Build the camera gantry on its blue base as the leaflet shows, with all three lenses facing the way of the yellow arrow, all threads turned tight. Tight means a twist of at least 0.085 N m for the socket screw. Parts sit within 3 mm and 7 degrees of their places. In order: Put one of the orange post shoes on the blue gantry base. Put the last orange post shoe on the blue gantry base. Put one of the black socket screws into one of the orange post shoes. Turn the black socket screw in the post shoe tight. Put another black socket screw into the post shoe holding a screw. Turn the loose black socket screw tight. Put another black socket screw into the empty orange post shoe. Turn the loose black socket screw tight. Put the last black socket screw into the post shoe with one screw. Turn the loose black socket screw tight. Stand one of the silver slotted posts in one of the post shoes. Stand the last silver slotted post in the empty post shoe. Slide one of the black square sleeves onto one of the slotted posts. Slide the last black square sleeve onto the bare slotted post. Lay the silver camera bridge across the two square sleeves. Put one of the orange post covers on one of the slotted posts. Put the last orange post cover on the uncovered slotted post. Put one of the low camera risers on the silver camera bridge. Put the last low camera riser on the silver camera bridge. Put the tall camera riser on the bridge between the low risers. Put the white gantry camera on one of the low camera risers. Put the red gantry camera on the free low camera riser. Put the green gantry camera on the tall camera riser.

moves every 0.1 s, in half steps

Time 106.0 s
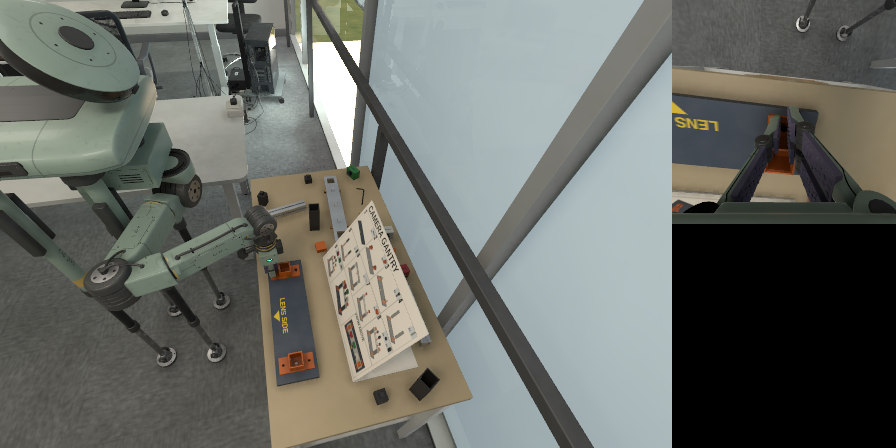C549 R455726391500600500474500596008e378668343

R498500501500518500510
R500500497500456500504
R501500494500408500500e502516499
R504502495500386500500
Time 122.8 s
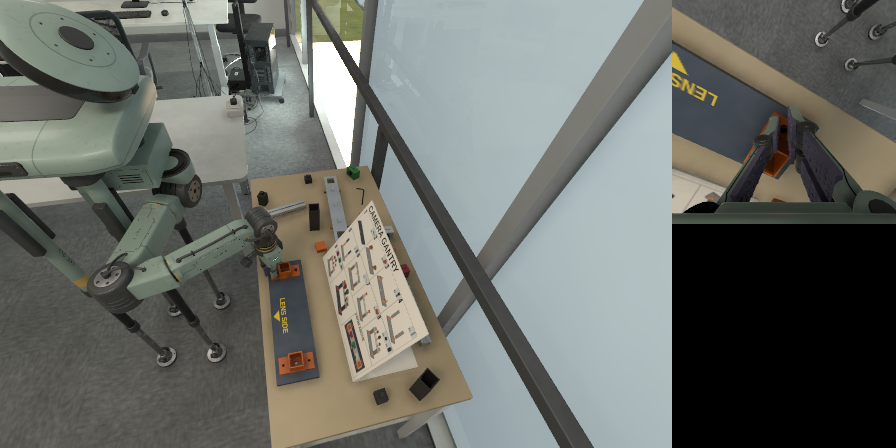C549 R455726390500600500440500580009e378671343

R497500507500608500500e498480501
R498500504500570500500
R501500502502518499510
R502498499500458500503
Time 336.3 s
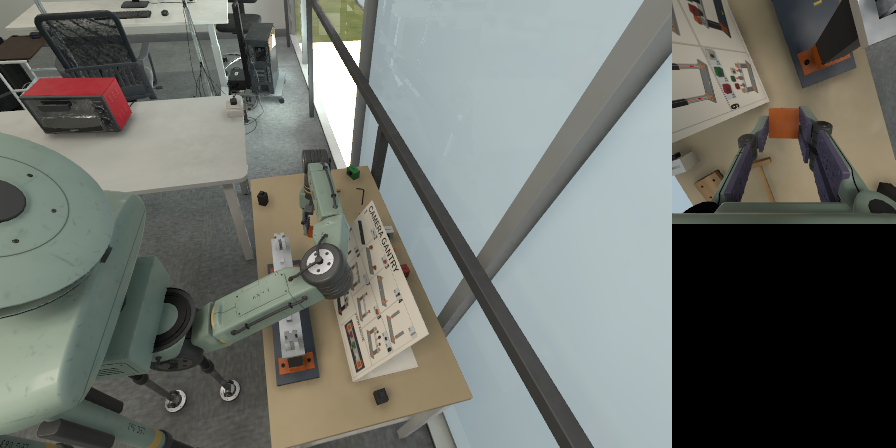C549 R488701417497598482402502522036e501643339

R466430462502560503500e493460451
R464434462501560504500e501482456
R462434460499560506500e502488454
R462434460499560506500e503494456
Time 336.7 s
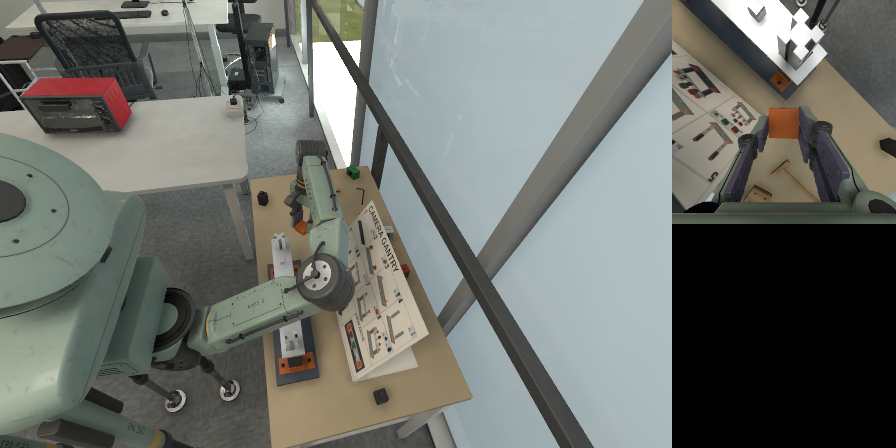C549 R480685409488598487422499562036e500637328

R461432459497562507500e501490456
R459436455496558508500e500494458
R453444450493556507500e505506458
R452462448493552507500e505510455
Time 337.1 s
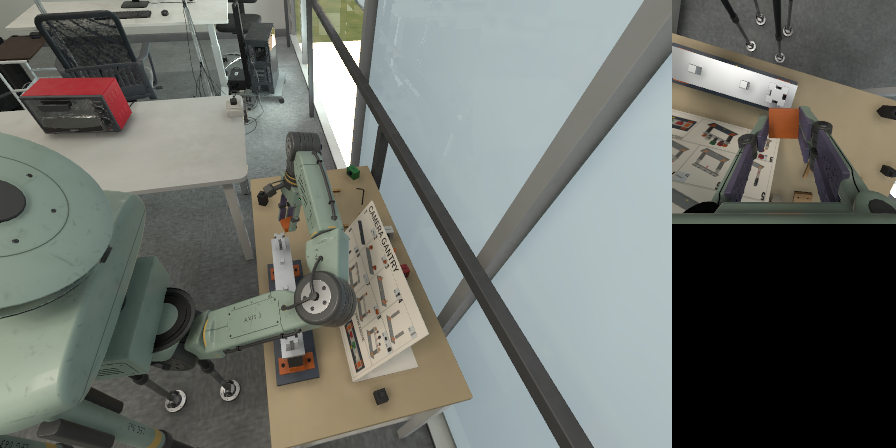C549 R471671399480598492457498590036e501636318

R466502462495542506500
R485536481496530505500
R495534493498516504500
R499514498500504503500
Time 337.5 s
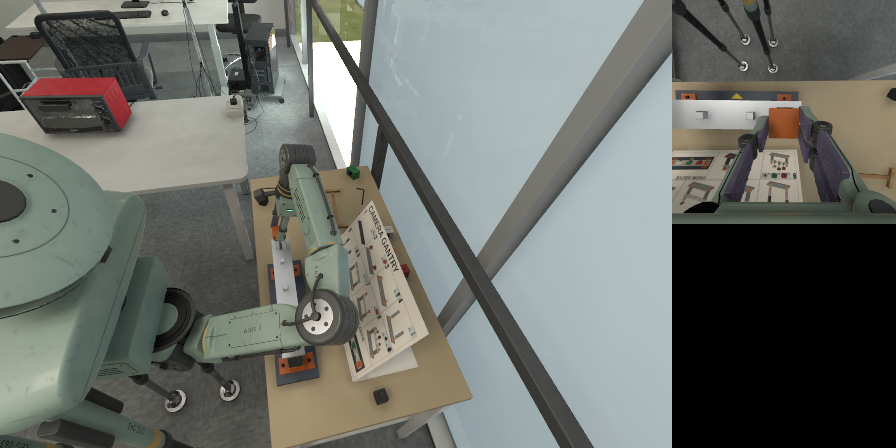C549 R467675393475597495479500598036e501638311

hold
hold
R500500503
R498504501500500497500
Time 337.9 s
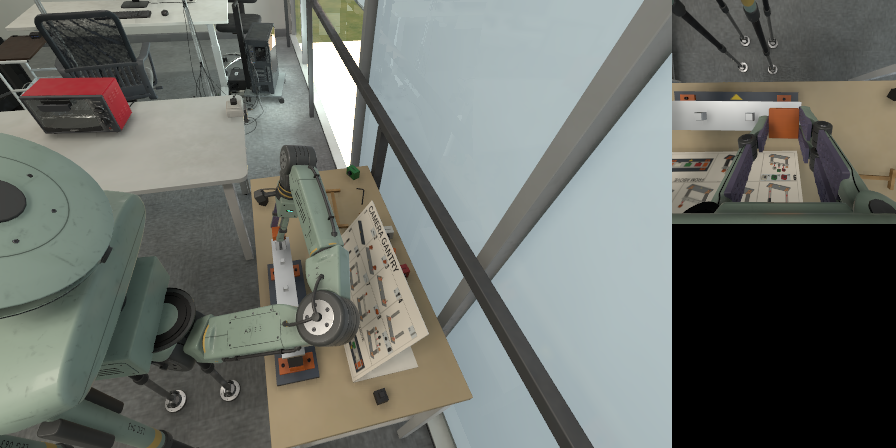C549 R466675393475597495479500598036e502638311

R498508501501500494500
R498508501
R500510500
R500512500
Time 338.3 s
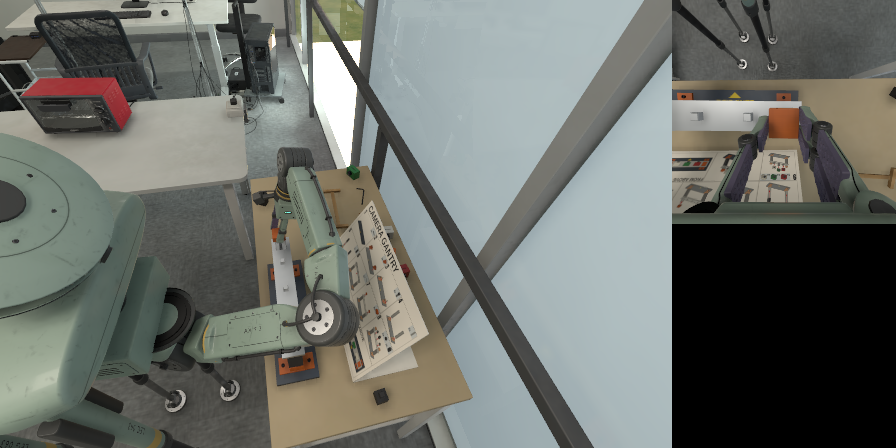C549 R466677394477597495479500598036e502638311

R500510500
R500510500
R500510500
R500510500
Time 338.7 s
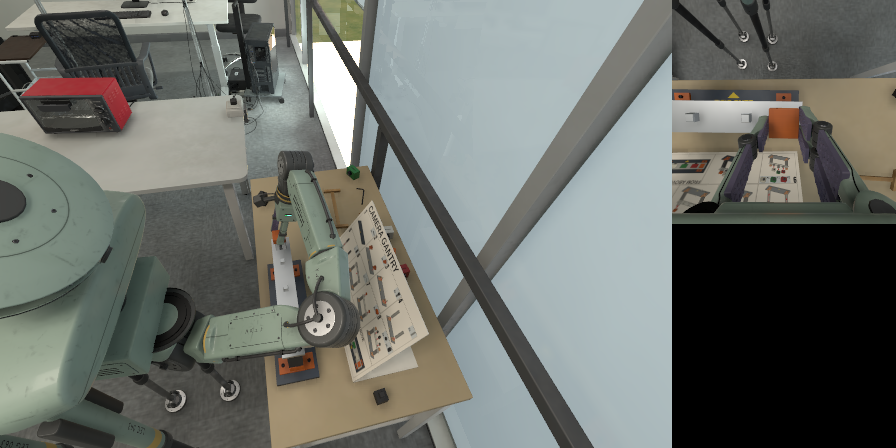C549 R466679394477597495479500598036e502639311

R500510500
R500510500
R500508500
R500500500
R500498500
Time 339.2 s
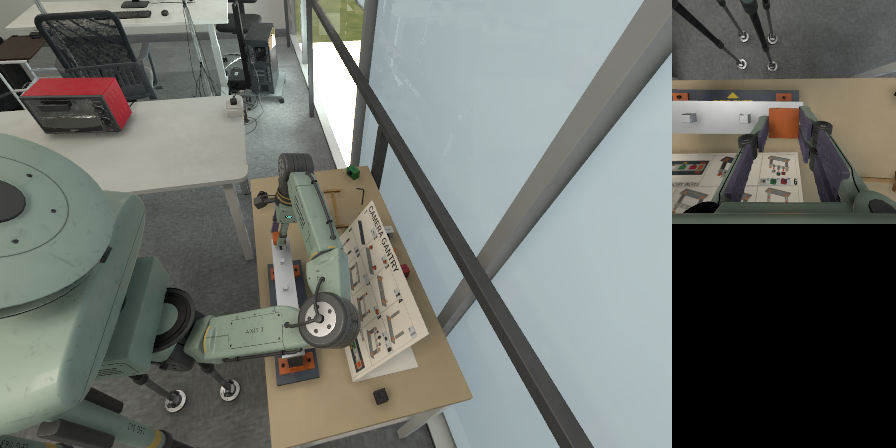C549 R466681394477597495479500598036e502640311

R500498500
hold
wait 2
R500500500500500500513
R500498500
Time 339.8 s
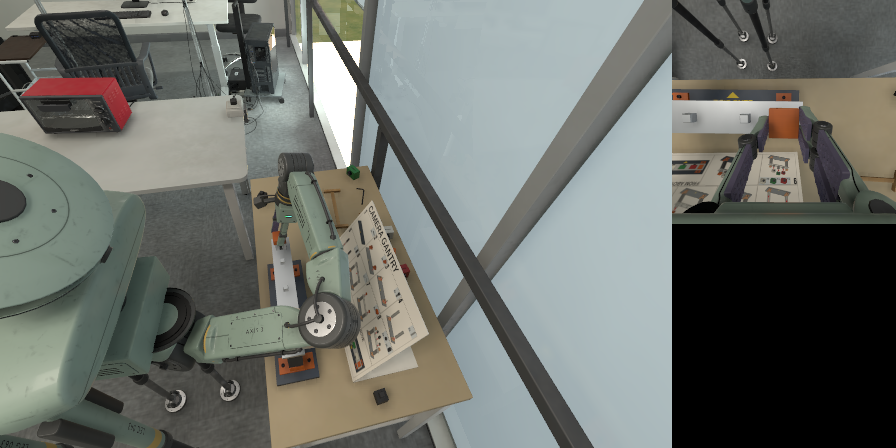C549 R466680394477597495479500598037e502640311

hold
hold
hold
R503486500
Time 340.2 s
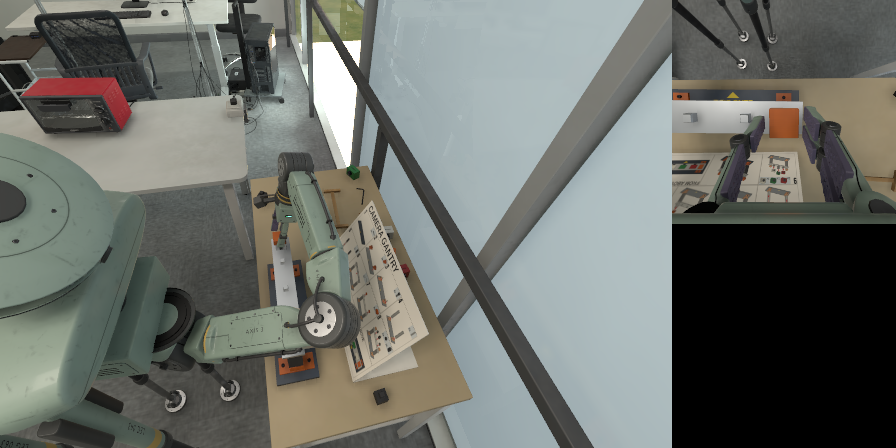C549 R466680394477597495479500598049e502640311

R506464505500498500500
R504456534499486496500
R497462573500472490509
R495480601501460487500
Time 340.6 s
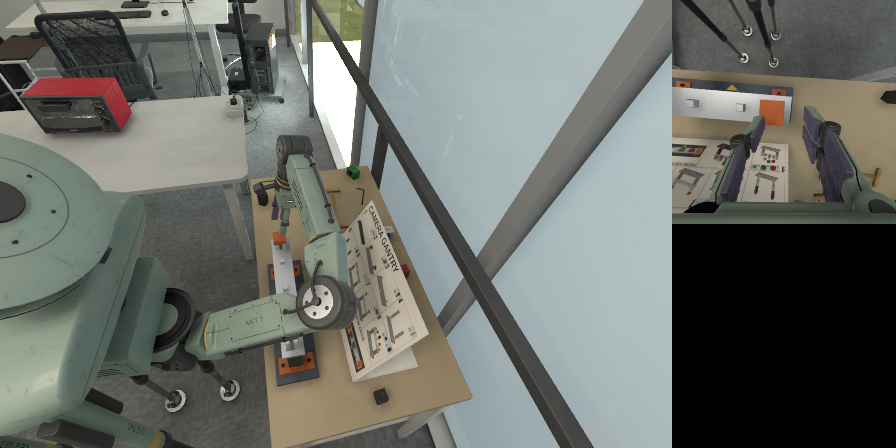C549 R467672401481598493469500595049e501636322

R500498608501454487500e477492624
R507510607500452486500e470498621
R513520603500450486500e467508613
R527530594497448485500e468518601
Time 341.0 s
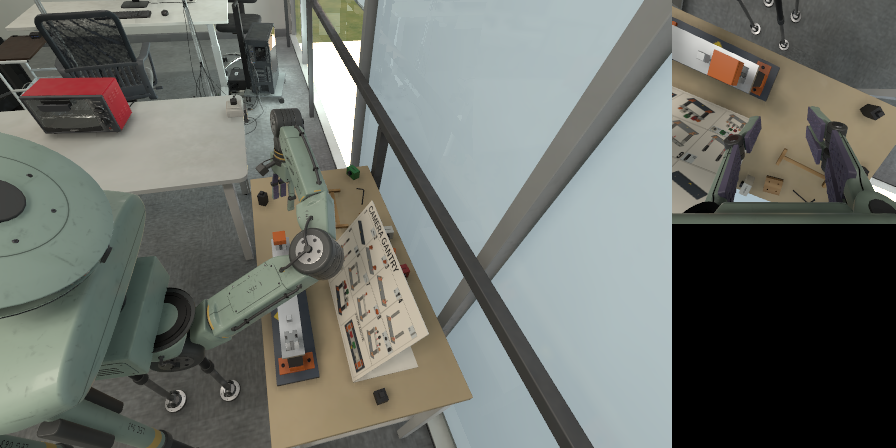C549 R468673424493599487437506578058e494636348

R546538580495446486500e471524584
R565544562492444486500e478526562
R577548541491444487500e487524541
R583550532489442488500e491524533
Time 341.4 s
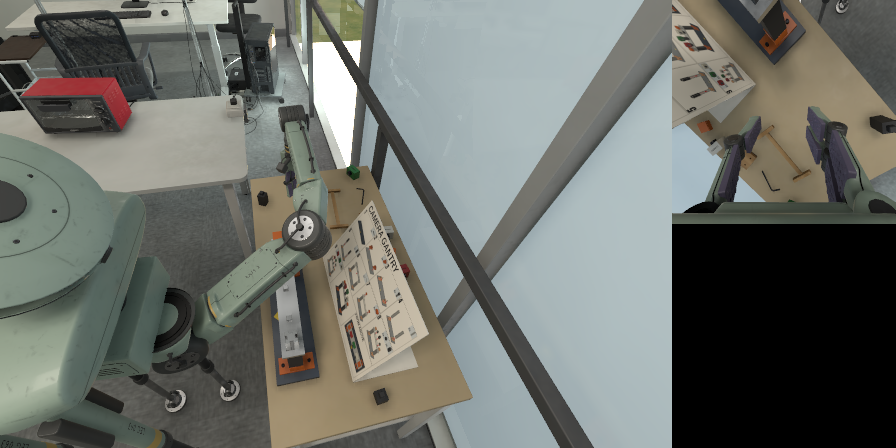C549 R480682438508598481413516546058e489642363

R584550529486442488500e491524533
R584550529482444488500e489524532
R584548529480444489500e484522533
R584548529481444491500
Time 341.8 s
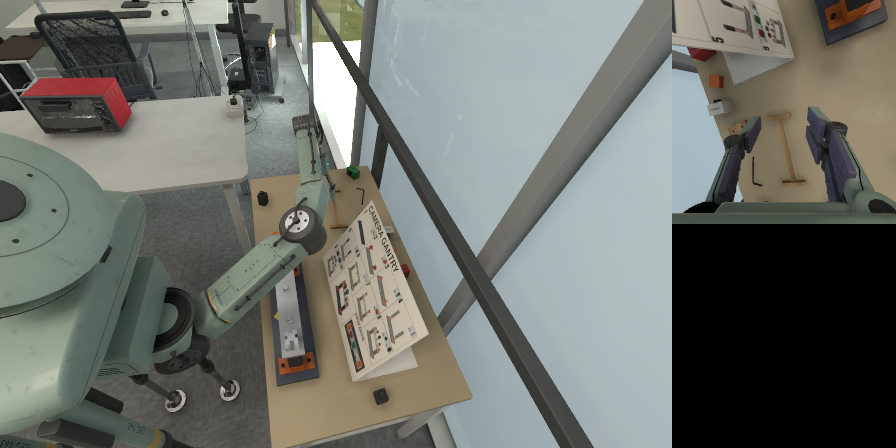C549 R498692445524594476403525504058e486647370

R584548529479446490500
R588548524474446491500
R586548515473448492500
R587544492473450492500e502520506
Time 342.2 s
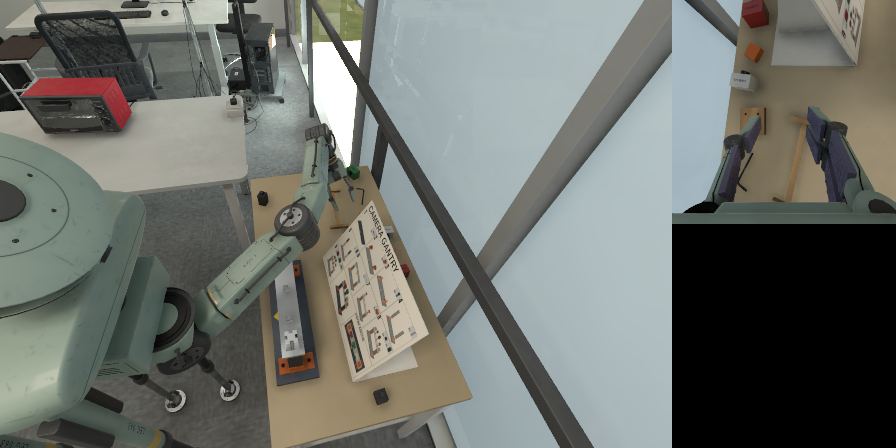C549 R516703450538588471411526462058e481655378

R588538465471450493500e526508474
R583534444471454496500e544502452
R580534429468456496500e550496438
R573534422469460497500e549494434
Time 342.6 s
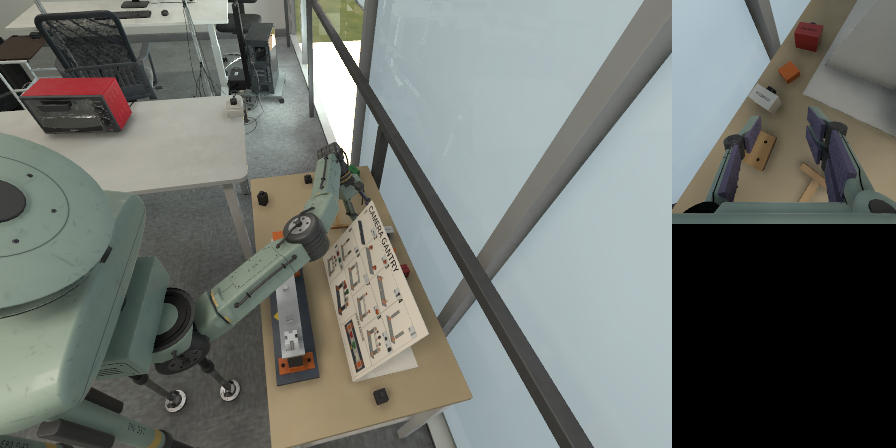C549 R534711440553579468432516428058e489655370

R566534420472464498500e545494435
R556536429474472498500e534498444
R539540448480480499500
R521532471487488499500
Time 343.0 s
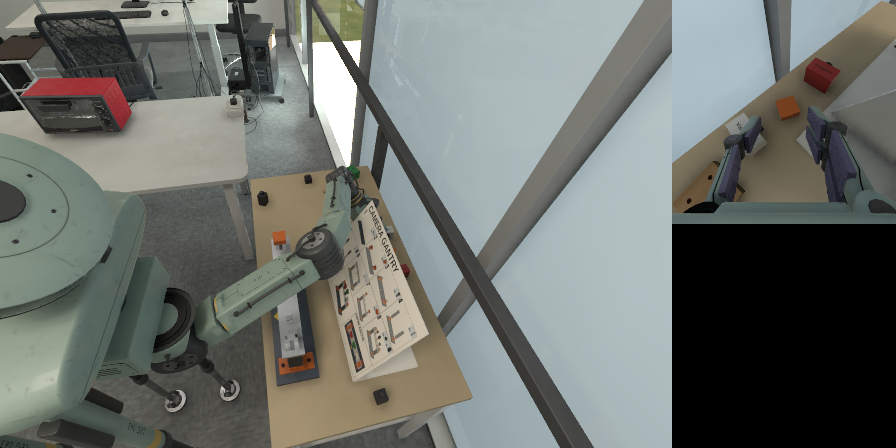C549 R547719425561572466450502413058e497655358

R508514487
hold
hold
hold
hold
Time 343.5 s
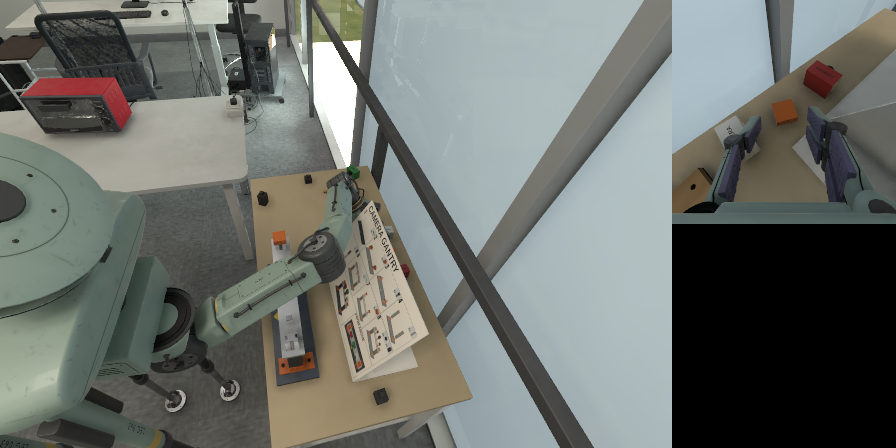C549 R548720423562571466452500412058e497656357

hold
Re490476507
Re479456515
Re474452518
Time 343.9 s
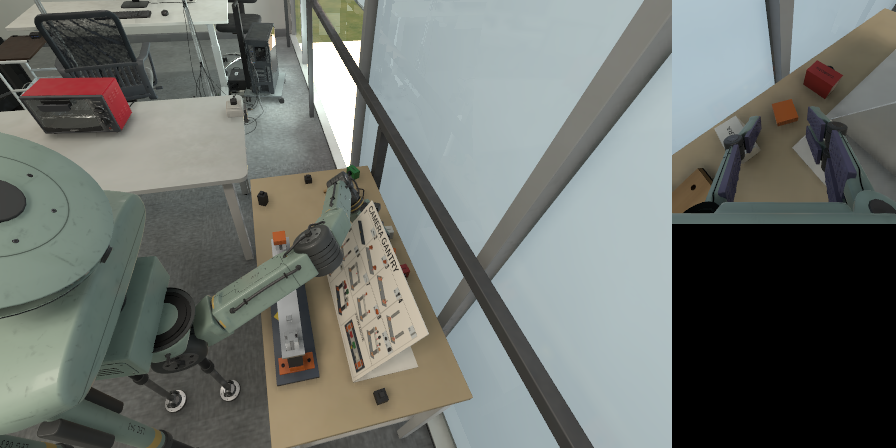C549 R548721423562570466452500412058e495651359

Re471454521
Re471458521
Re469462522
Re467466523
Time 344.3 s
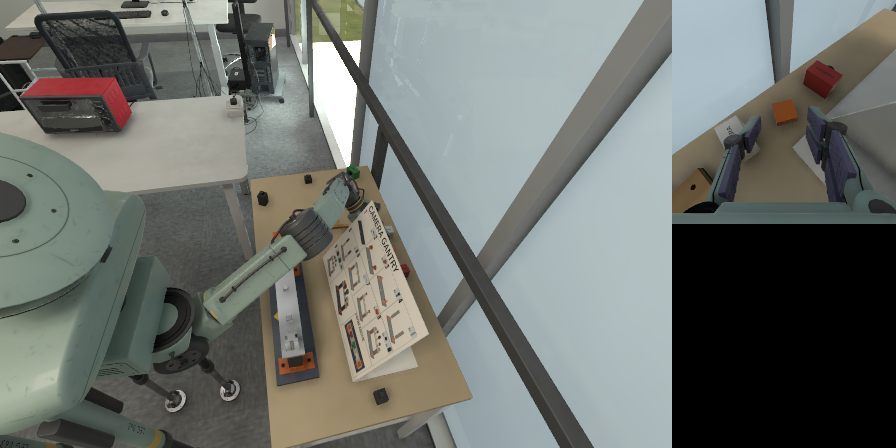C549 R548721423562570466452500412058e488642364

Re471472521
hold
R500500500
hold
hold
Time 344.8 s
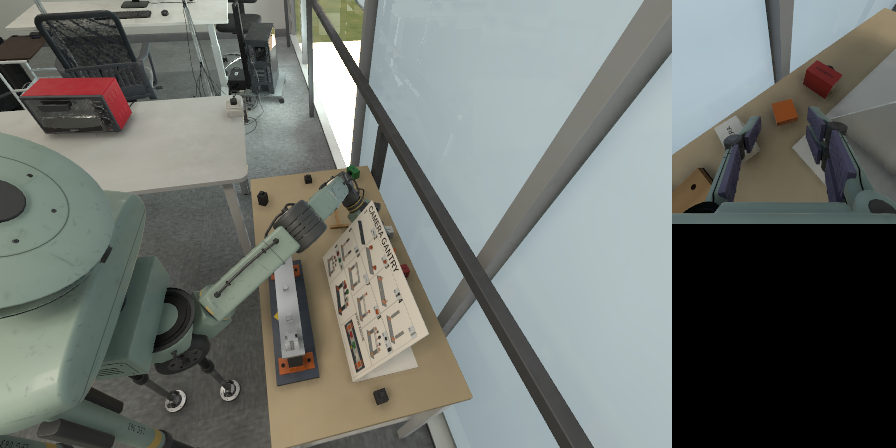C549 R548720423562571466452500412058e485639366

R526530484e522526487
R550556470500502500470e545556473
R539544475e536544478
R513514494e511514492
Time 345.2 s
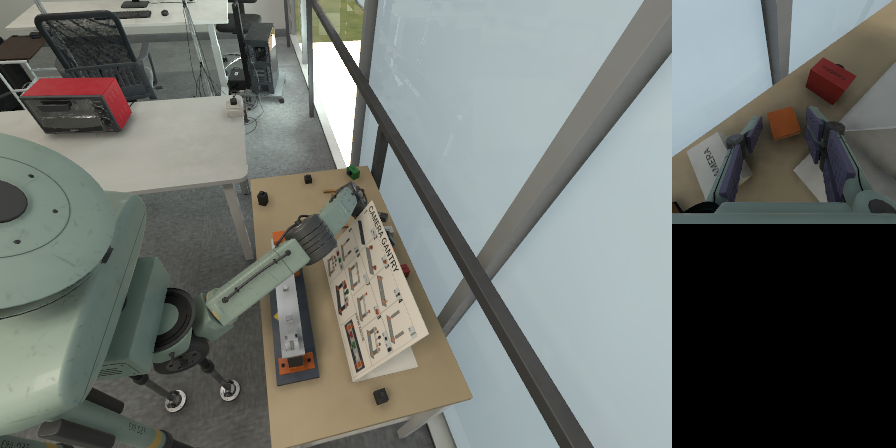C549 R555729419561571465451500413052e491647363

R498498501
hold
hold
hold
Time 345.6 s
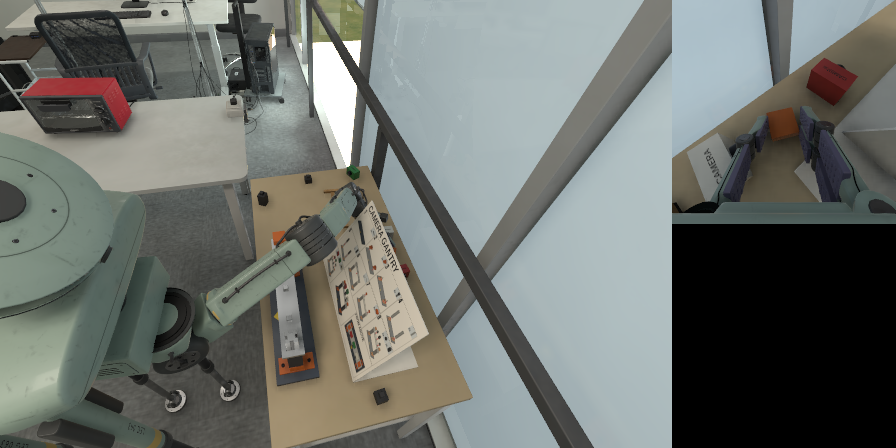C549 R555728419562571465451500413039e491647363

hold
R500496500
R501478504503502500500
R502454510507506500500e507496485
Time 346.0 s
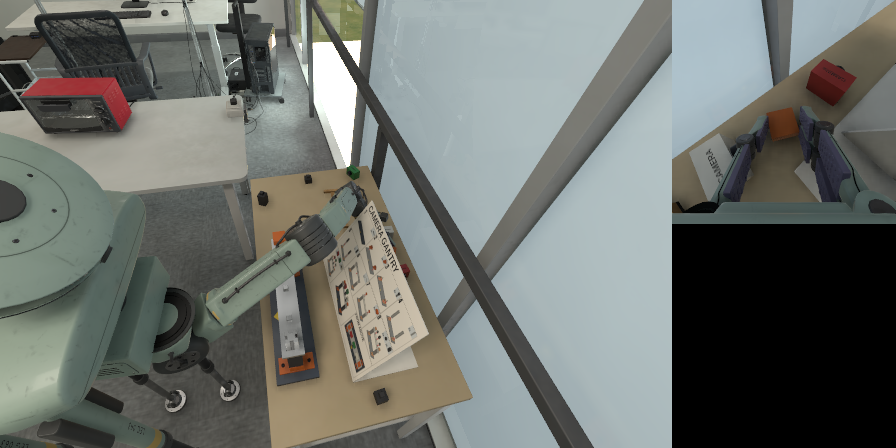C549 R555726420562571465451501413039e491646362

R504430524517516500500e513508484
R507416534529526499500e514516488
R506412537535532498500e508514497
R504412534538536498500e498500504
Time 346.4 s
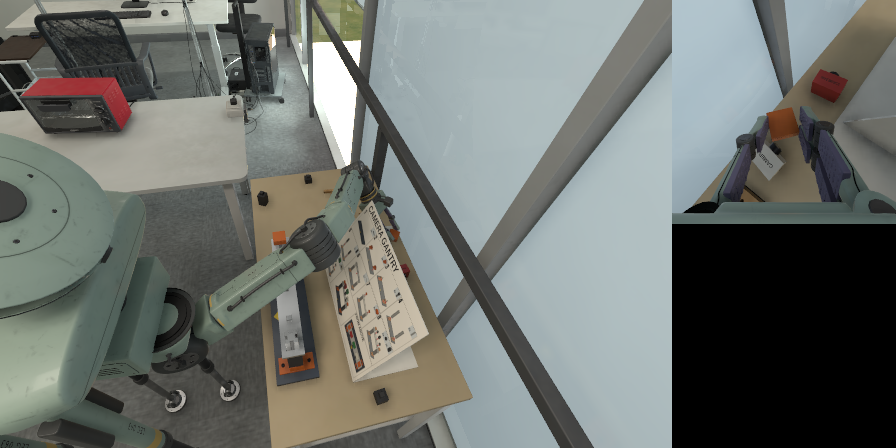C549 R556709426556577470436516425039e493648360

R498416528539538497500
R494414526542542497500
R489416520543544499500
R486420512542544500500
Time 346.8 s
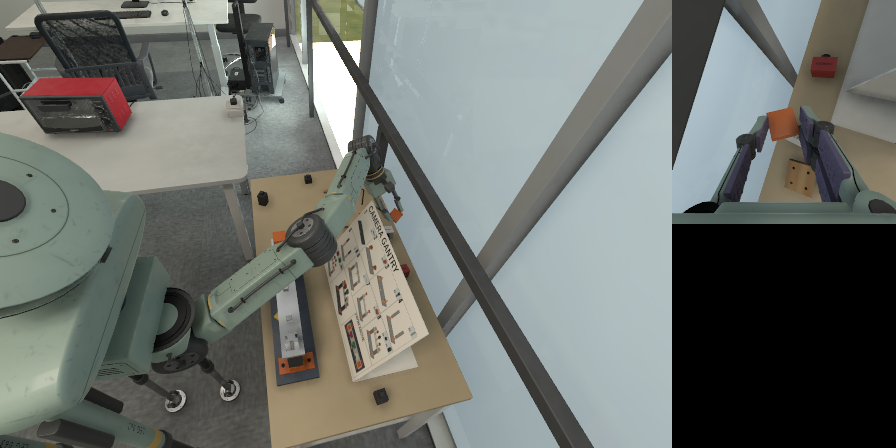C549 R554691432548585479418535456039e491644361

R483424504543546502500
R480430499543548502500
R475434493544550503500
R472438485543550506500e518484449
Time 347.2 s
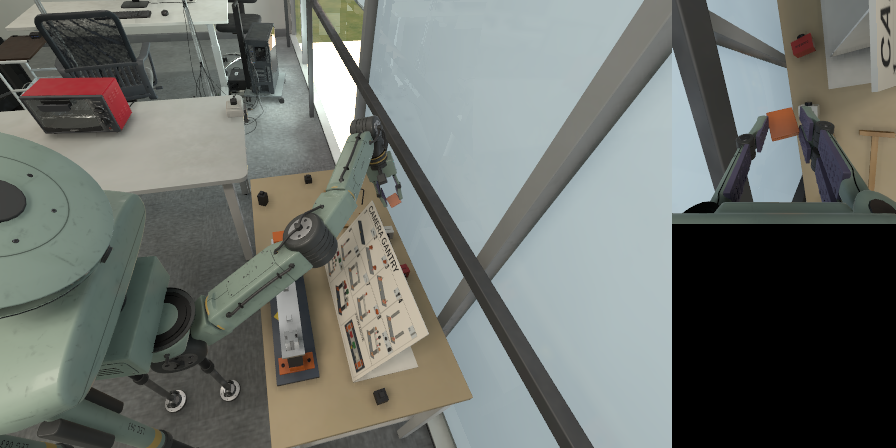C549 R550675432541591492409541502039e491637354

R471444479540550509500e520492445
R467450474540550511500e522496441
R464452469539550514500e521494432
R462458460538550515500
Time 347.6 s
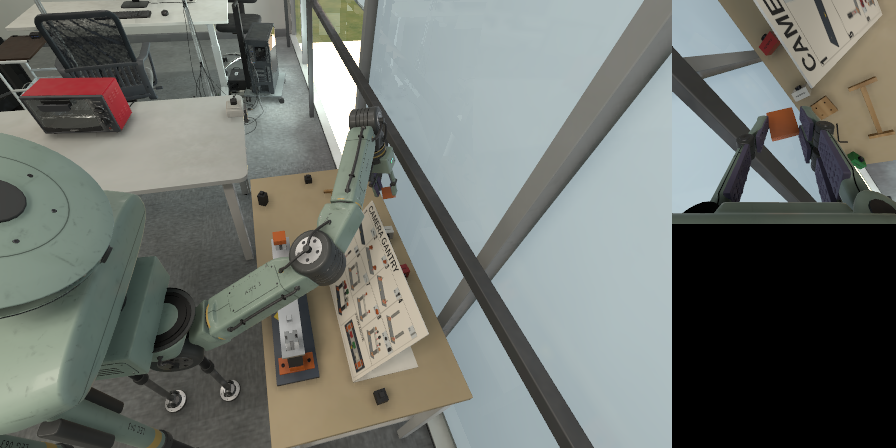C549 R542663426534594507416527547039e496635340

R459464455536552516500e520502420
R457468449537552518500e523514421
R457472445535552522500
R456478441533548523500
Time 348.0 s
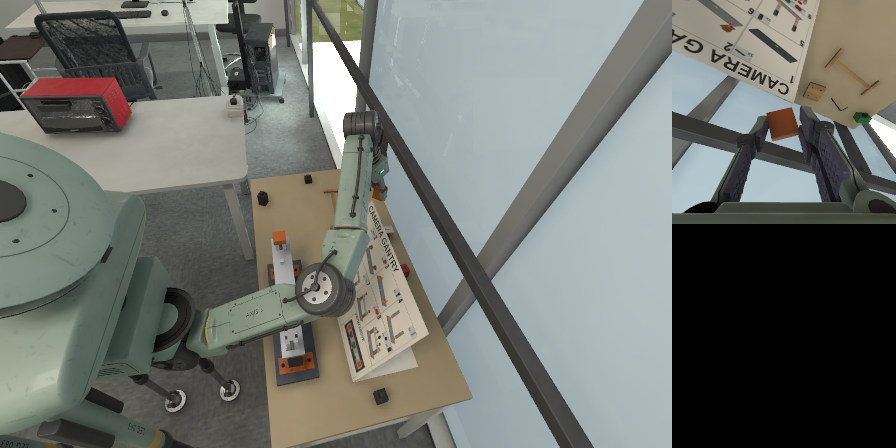C549 R533655415527594521440499580039e501636322

R454484437532546524500
R451488434529546528500
R452494431528546529500e496520407
R452498428526546530500e491522404
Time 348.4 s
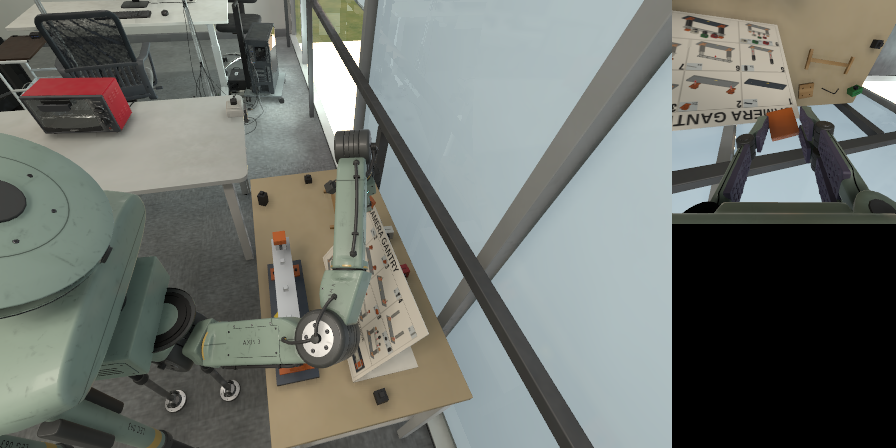C549 R523652401519592535474471592039e501640301

R452502424525544532500e487530404
R453506423522540531500e483536407
R453510423520538532500e477540408
R453512423519538533500e464532403
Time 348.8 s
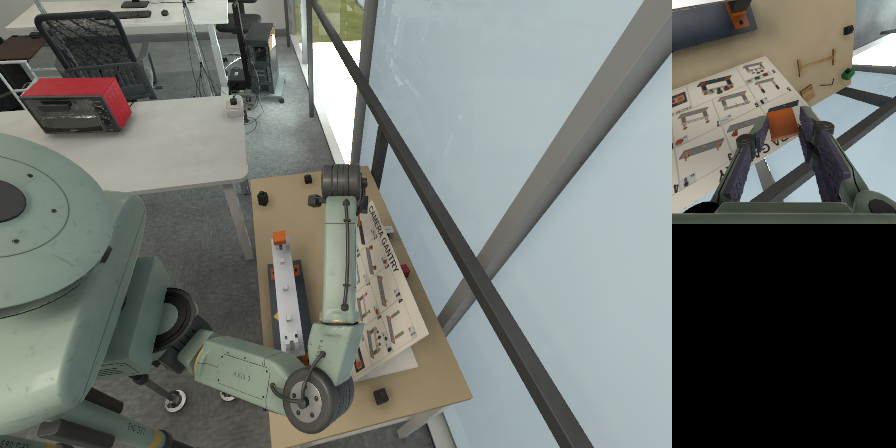C549 R513652384512588546512453587039e498647280

R454514417517538535500e456532402
R454516417517536535500e453542408
R455520419515534536500e449548413
R456524416514534537500
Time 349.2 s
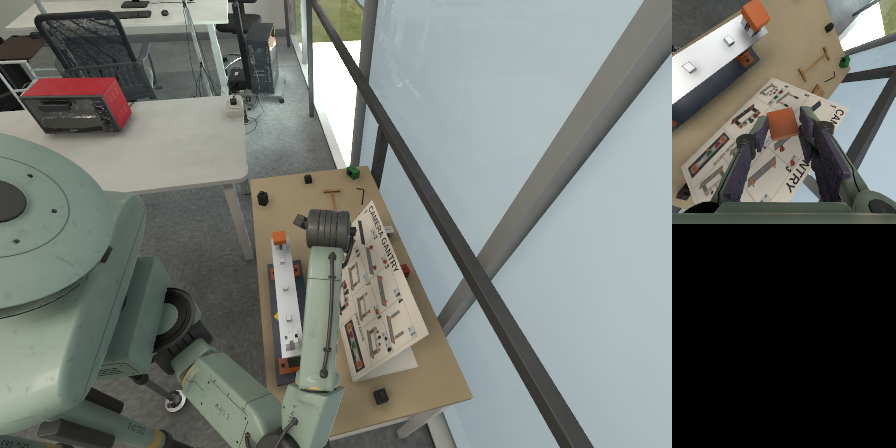C549 R503656366505584555548450572039e487656259

R459526417512532535500
R459528417511530536500
R459530417509530538500
R460530415509530538500
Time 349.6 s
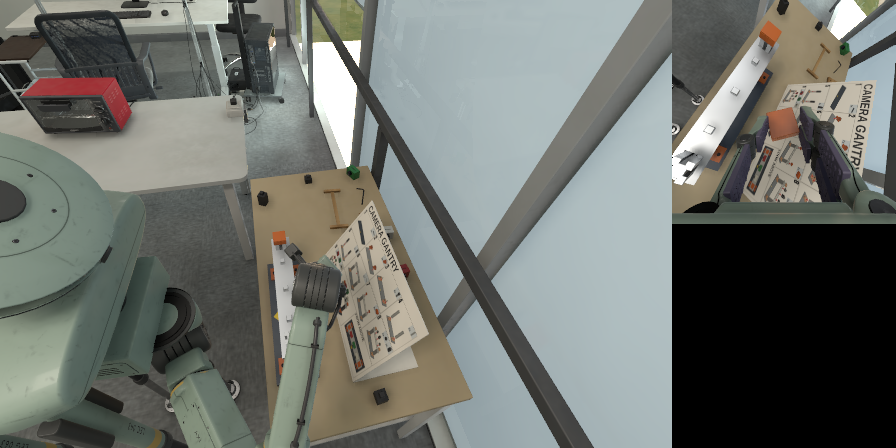C549 R496660349499579561572459555039e473669243

R460532415508528539500
R462534414505528538500e409556454
R463536416505526538500e404552460
R464536418505526538500
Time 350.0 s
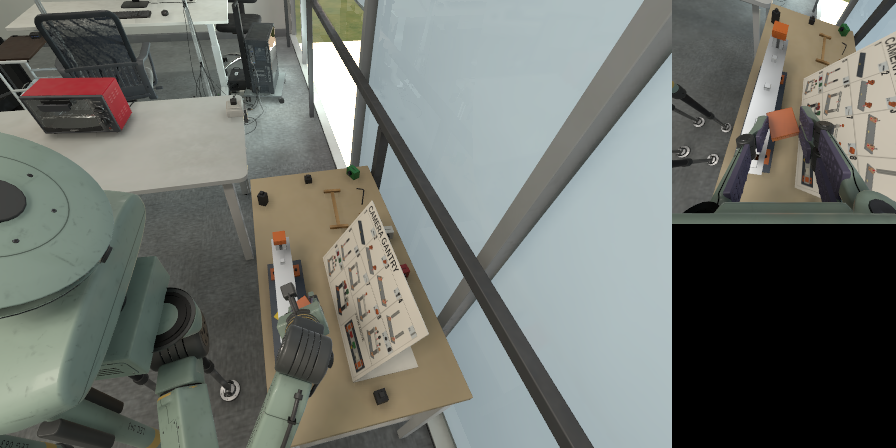C549 R486668328491574567593483532039e453683232

R471532430503522532500
R479524446500516524500
R489514471500506514500
hold
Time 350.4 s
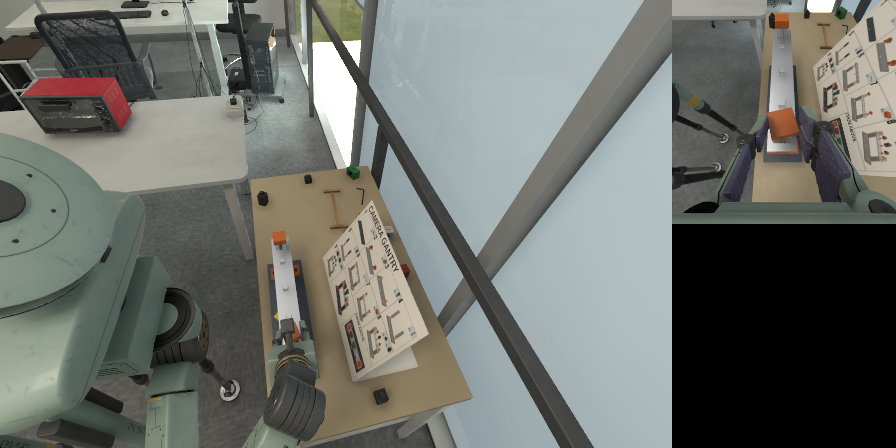C549 R482673317486570570598500520039e440690229

hold
hold
R498500501500514500500
R497500500501528502500
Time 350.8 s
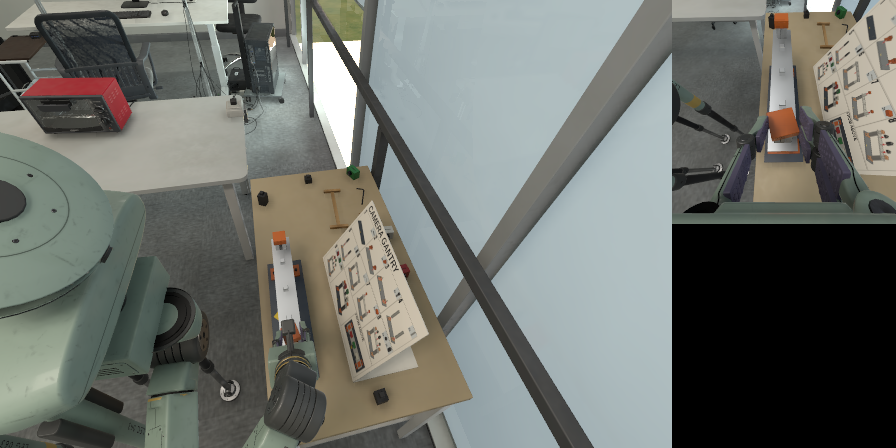C549 R482674317488571570599500516039e439690228

R496500498503532500500
R497500500503530500500
R500500500503518500500
R500500500
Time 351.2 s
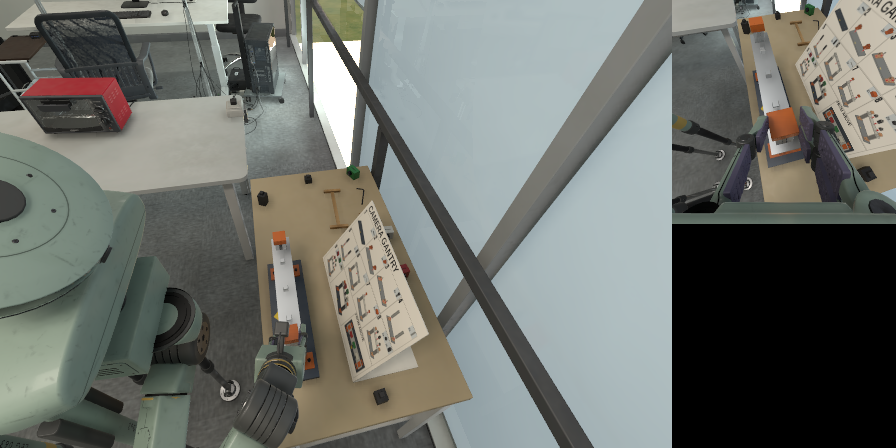C549 R481673317502569572600501496039e429690227

hold
hold
R500502500500502500500
R500504500498502501500
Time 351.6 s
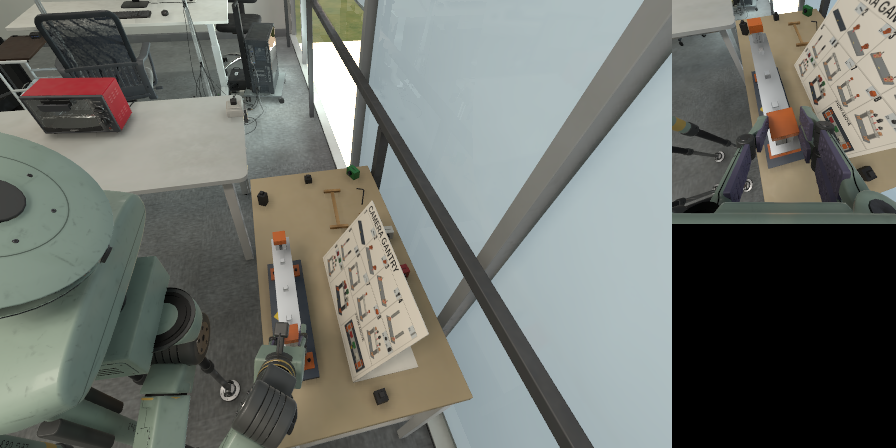C549 R481674317503569572600501495039e429691227

R500508500
R501510502
R500510500
R500510500
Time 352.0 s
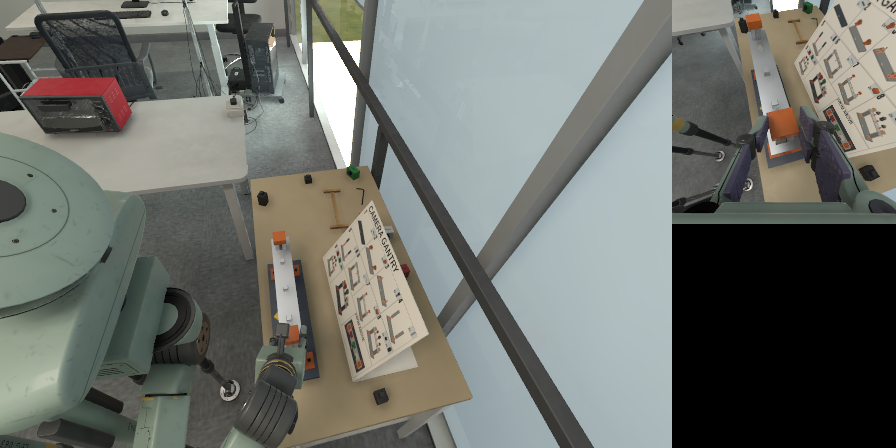C549 R481676317503570572600501495039e429692227

R500512500
R500512500
R500512500
R500510500
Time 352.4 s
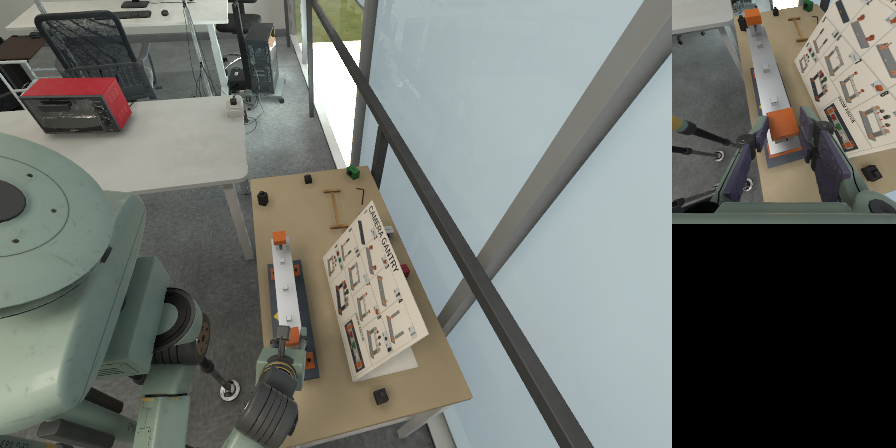C549 R481678317503570572600501495039e428694227

R500510500
R500510500
R500510500
R500498500
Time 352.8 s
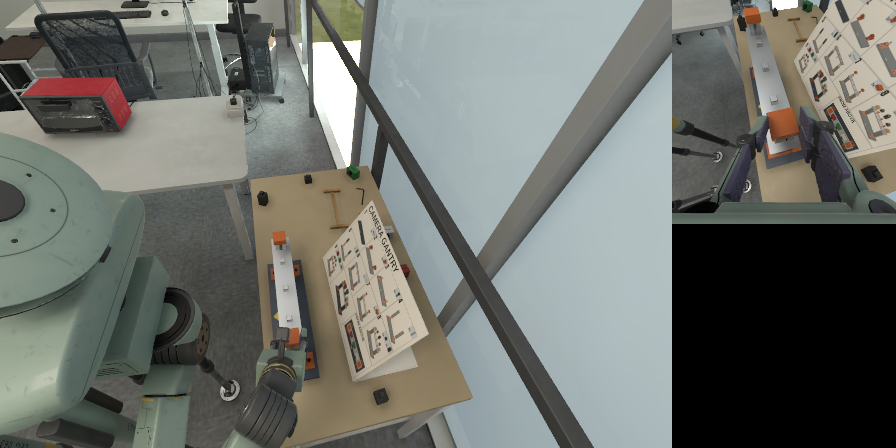C549 R481679317503569572600501495039e427696228

hold
hold
hold
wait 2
R498496501500500500512
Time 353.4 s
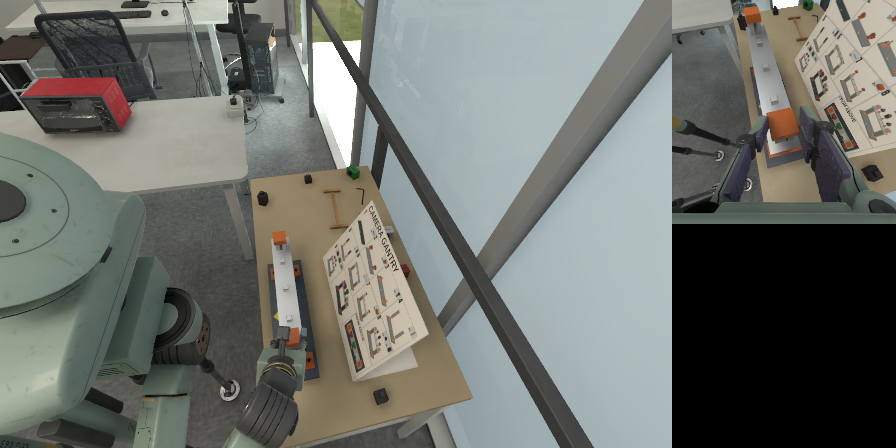C549 R481679317503570572600501495039e428695227

hold
hold
hold
hold
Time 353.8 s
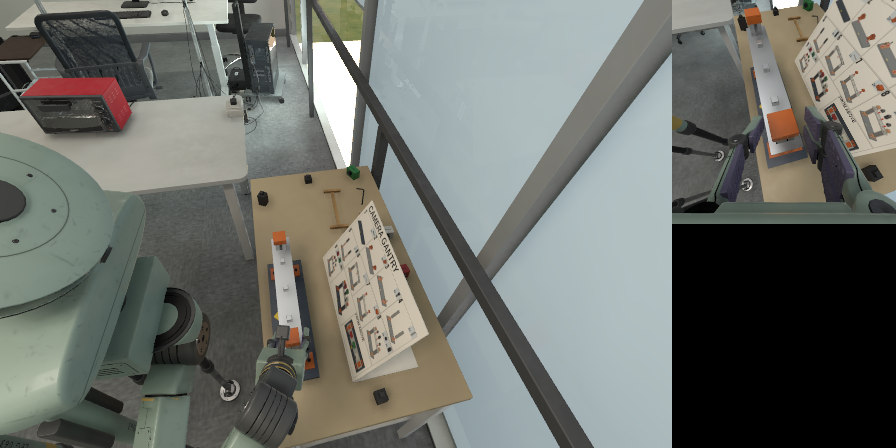C549 R481679317503570572600501495051e428694227

hold
R500492493
R500474476
R517468459497496500500
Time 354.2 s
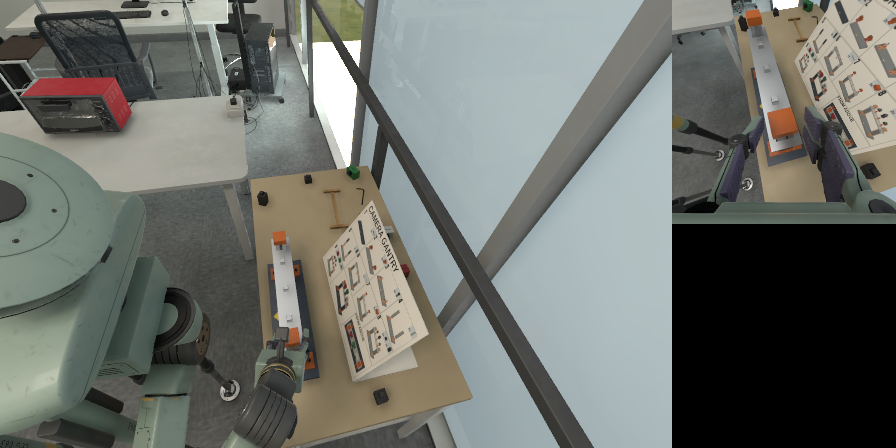C549 R481676315503570572600501495051e427693227

R557488448494492499500
R591518446492488499500
R605546451489486498500
R606562460488484496500e565500513
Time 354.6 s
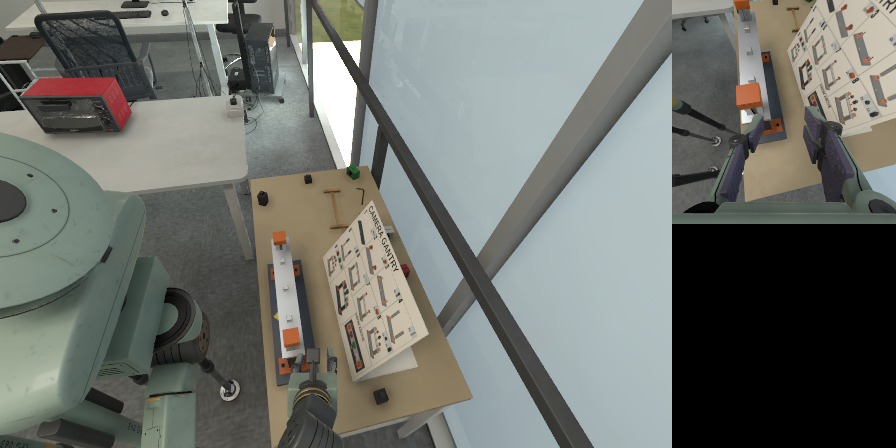C549 R498678304498573568600500503051e438691228

R608570463488482496500e556478510
R605572465488482496500e554470511
R606576463486482498500e558458513
R602576465488484496500e563472520
